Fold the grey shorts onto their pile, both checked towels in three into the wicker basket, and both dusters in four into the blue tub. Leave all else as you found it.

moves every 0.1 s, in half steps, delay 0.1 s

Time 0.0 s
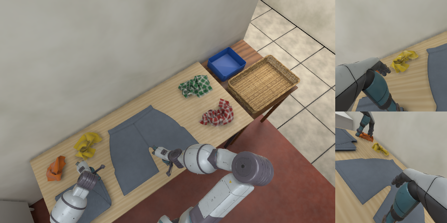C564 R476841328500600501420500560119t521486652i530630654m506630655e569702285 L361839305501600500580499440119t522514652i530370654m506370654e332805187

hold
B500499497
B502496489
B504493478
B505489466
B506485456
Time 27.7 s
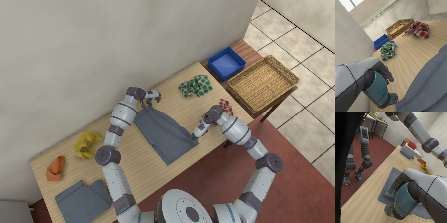C564 R538855369500600500418500443038t521529653i530587654m506587655e636822313 L456855437500600499418500442038t521471653i530413655m506413654e397806320

L500500500502500500500
R496498503500502500500t500497500i500503500m500504500 L495498493502498500500t500503500i500497500m500497500
R487496508500510500500t500493500i500507500m500507500 L483492480500492500500t500507500i500493500m500493500
R476494514500520500500t500490500i500510500m500510500 L468484464500484500500t500509500i500492500m500492500
R466492517500528500500t500489500i500511500m500510500 L456476450500476500500i500494500e423488447
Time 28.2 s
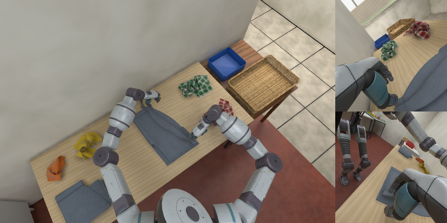C564 R536855370500600500415500447047t521524653i530592655m506592655e636822313 L454854435500600500421500439047t521475653i530408655m506408654e394806318

R459490522500532500500t500489500i500511500m500511500 L450474439500472500500e415484436
R455490525500534500500t500489500i500511500m500511500 L451472433500470498500e417484432
R451496526500536500500t500489500i500510500m500511500 L453478430498468498500
R447498526502538500500t500489500i500510500m500510500 L455478432498468498500
R445498527502538502500t500489500i500510500m500510500e484500513 L457480432500470498500
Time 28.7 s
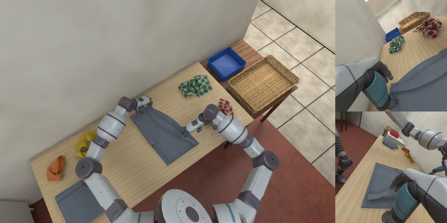C564 R525853376501600499403500475082t521507653i530609655m506610655e632822316 L441847418500600500440500420056t521480653i530404655m506404654e373803302

R443498525502536502500t500489500i500511500m500511500e482502513 L459484431500470500500
R439500525502536502500t500489500i500509501m500511500e474500518 L461490429498470500500
R434500528502536502500t500490499i500506501m500511500 L465492430498470498500
R430502529502536502500t501492498i500507498m500508499 L467494430498468498500
R425506528502536502500 L469494430498468500500
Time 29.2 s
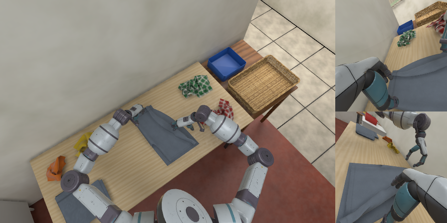C564 R509853384500600500400500509116t521489653i530624655m506627655e625823321 L431843400500600501465501406056t521480653i530404655m506404654e357800284

R421506526502536502500m500502500 L473494427498470500500
R421508526502536502500i500502500 L474496425500470500500
R423510524502538502500 L476496423500470500500e471482442
R426514521502538502500 L480498422498470500500
R432518518502536502500 L484498423498470500500
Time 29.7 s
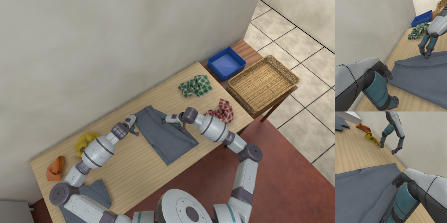C564 R489855391499600500409500541119t522486652i530630653m506630655e612826328 L423842380500600501493501400056t521480653i530404655m506404654e348797267

R440526515502532502500 L487498425498470500500
R451534509502526502500 L490498435498474500500
R466544505504520501500e474520500 L492500449498480500500
R480540503502512500500 L497502468498488500500
R492522501
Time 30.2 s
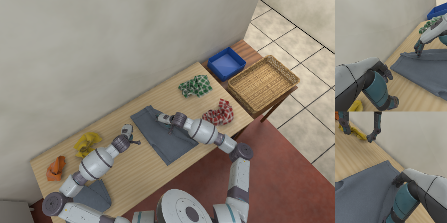C564 R476863394499600501422498562119t522486651i530630653m506630655e600831331 L420841363500600501517501401056t521480653i530404655m506404654e343795255

L502500498
L500500500
hold
hold
R500504500
R500510500
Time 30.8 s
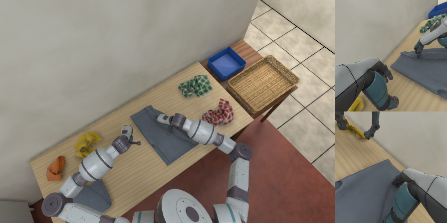C564 R475865394499600501422498563119t522486651i530630653m506630655e599831330 L420841362500600500517500402056t521480653i530404655m506404654e343795254

R500512500
R500510500
R500510500
R500510500
hold
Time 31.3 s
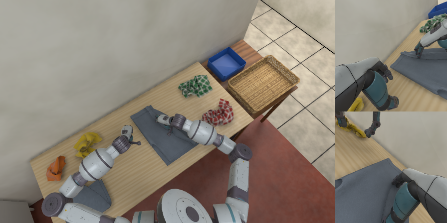C564 R475867394499600501422498563119t522486651i530630653m506630655e599833330 L420841362500600500517500401056t521480653i530404655m506404654e343795254

hold
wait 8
R500502500
R502504502502500502500
R503504504
R505502505
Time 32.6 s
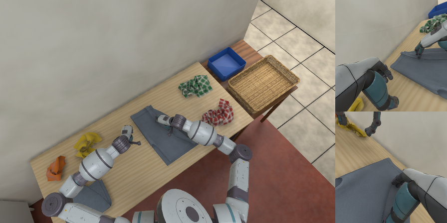C564 R476869394498600502422497563119t522486651i530630653m506630655e599833329 L420841362500600500517500401056t521480653i530404655m506404654e343795254

R505502505
R505502507
R507502509
R508500511t499500500
R510500511
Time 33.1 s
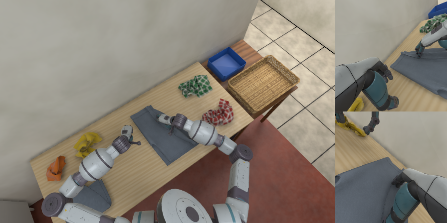C564 R477869396498600502422497563119t522486652i530630653m506630655e600833329 L420841362500600500517500401056t521480653i530404655m506404654e343795254

R510500513
R512502514
R513502516
R515500516
R515500516
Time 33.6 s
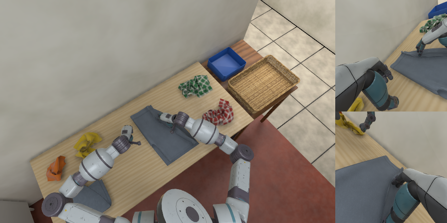C564 R480869400498600502422497563119t522486652i530630653m506630655e601833329 L420841362500600500517500401056t521480653i530404655m506404654e343795254

R515500516
R510500513t499501499
R505500507
Rt500501500
Rt501503501
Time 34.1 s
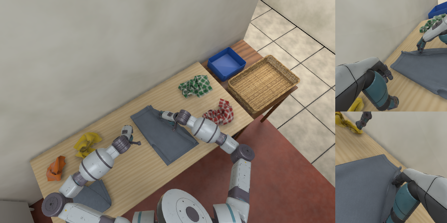C564 R483869403498600502422497563119t521487651i530630653m506630655e602832329 L420841362500600500517500401056t521480653i530404655m506404654e343795254

Rt501506502
hold
Rt500503501
Rt500501500
hold
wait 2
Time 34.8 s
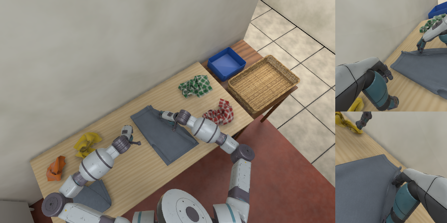C564 R483869403498600502422497563119t522491652i530630653m506630655e602832329 L420841362500600500517500401056t521480653i530404655m506404654e343795254

hold
R503502504
R505502505
R508502511
R510502513
R512502514
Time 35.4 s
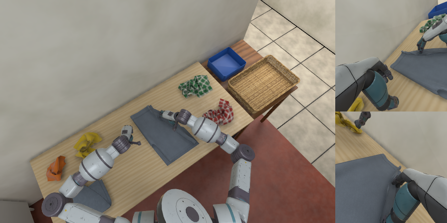C564 R484869404498600502422497563118t522492652i530630653m506630655e602832329 L420841362500600500517500401056t521480653i530404655m506404654e343795254

R513502516
R513502516
R512502514
R514502514t498500500
R513502516500500500500
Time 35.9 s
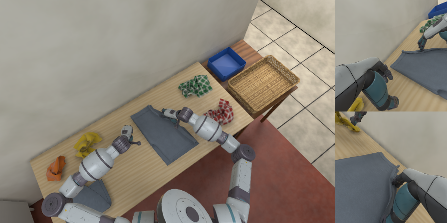C564 R487869408498600502422498563118t523492652i530630653m506630655e603831329 L420841362500600500517500401056t521480653i530404655m506404654e343795254

R513502516t497500500
R512502514
R512502514500500500500
R512498514t500498500
R510496515500502500500t500496500
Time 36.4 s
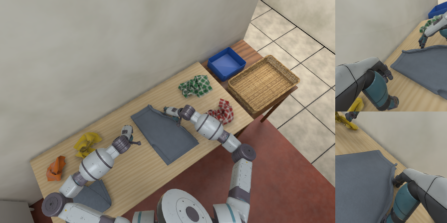C564 R491870412498600501422498563119t521491652i530630653m506630655e604831329 L420841362500600500517500401056t521480653i530404655m506404654e343795254

R512494514500504500500t501496500
R510492513500504500500t501497500e505488503
R510490511500504500500
R507488507500506500500
R505484505500508500500
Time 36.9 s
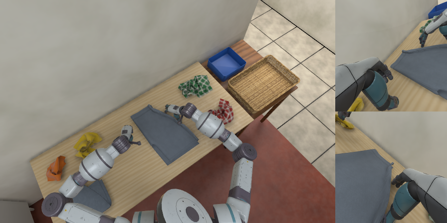C564 R493867415498600501425498566119t521486652i530630653m506630655e604828330 L420841362500600500517500401056t521480653i530404655m506404654e343794254

R503478506502508500500
R503476504500506500500
R502478502500506500500
R500482500
hold
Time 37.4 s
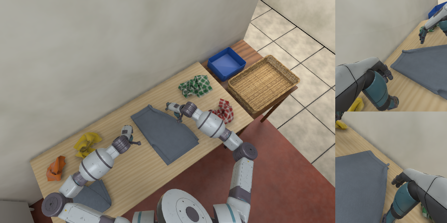C564 R494862416498600501429498570119t522486652i530630653m506630655e605827330 L420841362500600500517500401056t521480653i530404655m506404654e343794254

R500498500
hold
hold
R501498496500502500500t500507502i500494501m500497500 L509500503500496500500t500503500i500497500m500497500
R501498492t500510502i500490501m500493500 L519502505500494500500t500504500i500496500m500495500
R502496486500504500500t500512501i500489501m500490500 L529506508500490500500t500504500
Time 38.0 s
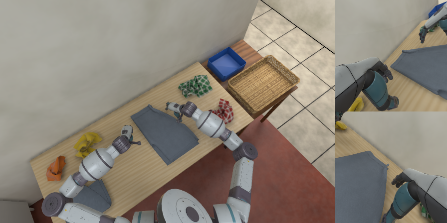C564 R494861416498600501429498571119t522488652i530628654m506629655e605826331 L421841363500600500518500402057t521481653i530403655m506403654e343795255

R502496484500504500500t500510500i500490500m500490500 L536508509500488500500
R501496482500506500500t500507500i500490500m500490500 L540512510500488502500e520512550
R501498482500506500500i500489500m500489500 L540514510502486502500
R501498480500506500500t500501498i500490500m500489500 L538514510502486502500
R501496482500504500500t500505500i500496500m500489500 L538516508500486500500
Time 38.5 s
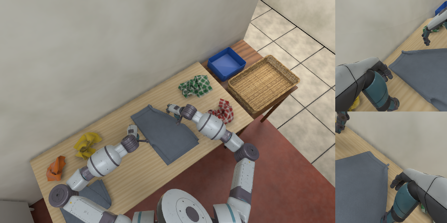C564 R495860411498600502433498574088t522503654i530609655m506613655e607827329 L430844365500600501529501404065t521484653i530400655m506399654e348798266

R500498484500504500500t500508500i500496500m500495500 L535518507500486500500
R502500484500506500500t500510500i500496500m500495500 L533520507502486502500
R502500484500506500500t500502500i500497500m500498500 L531522507502486502500
R502500484500506500500t500512499i500490499m500493499 L531522507500486500500
R502500486500504500500t500501500i500499500m500498500e510498497 L529522506500488500500
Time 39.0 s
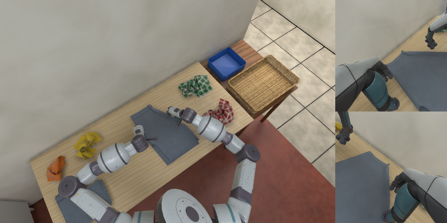C564 R495860407498600502436497577070t522512653i530601655m506602655e609828328 L439849367499600502541502409065t521484653i530400655m506399654e354804277

R502502486500504500500t500502500e510498497 L527524504500488502500
R502502486500504500500m500502500 L525524504500488502500
R500508486500504500500 L525526504500488500500e523514529
R500512488500504500500 L523528505500490500500
R500514488500504500500 L521532505500492502500
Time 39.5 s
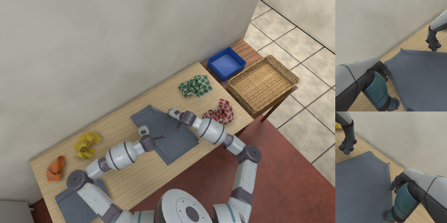C564 R495860403498600502440497580065t522515653i530600655m506600654e611829326 L446855368499600502551502414065t521484653i530400655m506399654e361810285

R500514488 L519536503500494500500
R500514490500504500500 L516536502500494500500
R501514492 L512528500500494500500
R501510494 L508520501
R502506498 L506512499500498500500
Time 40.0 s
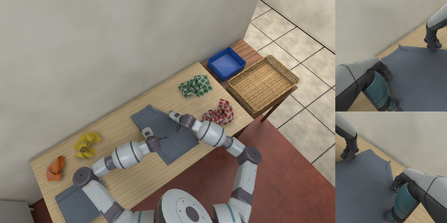C564 R495864400498600503442497582065t522515653i530600655m506601654e612832325 L451864369499600502557502418065t521484653i530400655m506399654e366815290

hold
L500500500
hold
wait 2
R500504500 L500504500
R500508500 L500510500
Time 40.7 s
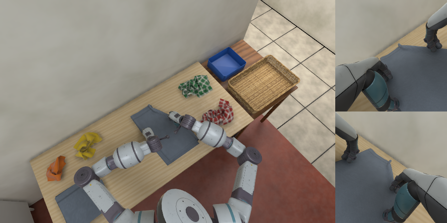C564 R495865400498600503442497582065t522515653i530600655m506601654e612832324 L451865369499600502558502418065t521484653i530400655m506399654e367816290

R500512500 L500514500
R500514500 L500512500
R500514500 L500512500e500498500
R500514500 L500514500
R500512500 L500512500
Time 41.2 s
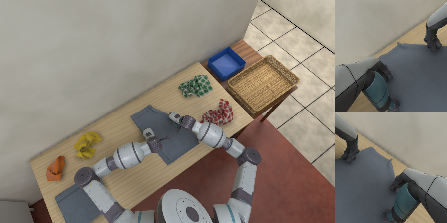C564 R495868400499600503442497582065t522515653i530600655m506601654e612833324 L452869369499600502557502418065t521484653i530400655m506399654e367817290

R500512500 L500510500
hold
L498506500
hold
Lm499500501
Rt500503500i500498500m500499500 Lt501497500i500502500m499501501
Rt500506500i500495500m500495500 Lt500494501i500505500m500504501
R500506500498500500500 Lt500495500i500505500m500505500
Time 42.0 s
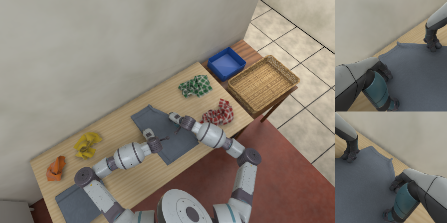C564 R495870400499600502442497582064t522516653i530600655m506600654e612834323 L452870369498600502557503418064t521484653i530401655m506400654e367817289

Ri500495500m500495500 Lt500495500i500505500m500505500
Rt500504500i500495500m500495500 Lt500495500i500506500m500505500
Rt500505500i500495500m500495500 Li500506500m500505500
Ri500494500m500495500 Lt500496500i500506500m500505500
Rt500505500i500494500m500495500 Lt500495500i500506500m500505500
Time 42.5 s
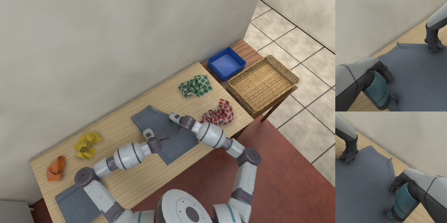C564 R495870400499600501442498582053t522519654i530593655m506592654e612834323 L452870369499600502557502418051t521479654i530409655m506407654e367817289

Rt500505500i500494500m500495500 Lt500495500i500506500m500505500
Rt500506499i500494499m500495500 Lt500494500i500507500m500505500
Rt500506499i500493499m500495500 Lt500494500i500507500m500505500
Rt500506500i500494500m500495500 Lt500493500i500507500m500505500
Rt500505500m500495500 Lt500493499i500508499m500505500
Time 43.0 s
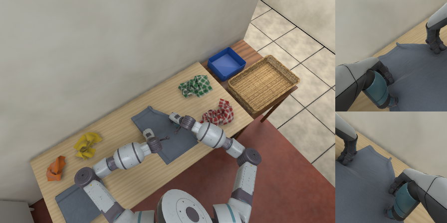C564 R495870400499600501442498582041t522524653i530585654m506585654e612834323 L452870369499600502557502418039t521475654i530418655m506414655e367817289

Rt500505500i500495500m500495500 Lt500492499i500508499m500505500
Rt500506500i500494500m500495500 Lt500493499i500508499m500505500
Rt500507500i500494500m500495500 Lt500494500m500505500
Rt500507500i500494500m500495500 L500506500t500495500i500506500m500505500
Rt500507500i500494500m500495500 Lt500495500i500506500m500505500
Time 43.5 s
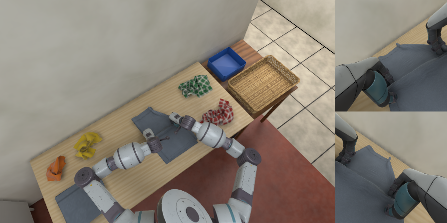C564 R495870400498600501442498582028t522529654i530577655m506578655e612834323 L451870369499600502558502418023t521468653i530427655m506421655e367817289

Rt500507500i500493500m500494500 Lt500493500i500506500m500505500
Rt500508499i500493499m500494499 Li500508499m500506499
Rt499508499i500492499m500494499 Lt500497500i500509499m500506500
Rt499508499i500493499m500494499 Lt500498499i500506499m500505500
Rt500502500i500494500m500495500 Li500503499m500505500
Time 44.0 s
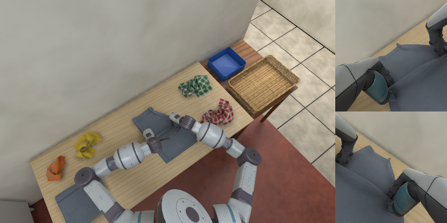C564 R495870400498600502442498582013t522536654i530569655m506570655e612834323 L452870369499600502558502418014t521465654i530433656m506429655e367817289

Rt500501499i500493499m500495500 Lm500506499
Rm500494499 Lm500506499
Rm500494499 Lt500495499i500504499m500501499
Rt500511498i500493498m500497498 Lt501482495i499513495m500504497
R500506500t502525493i499485494m500495496 Lt503469490i499521491m500509495
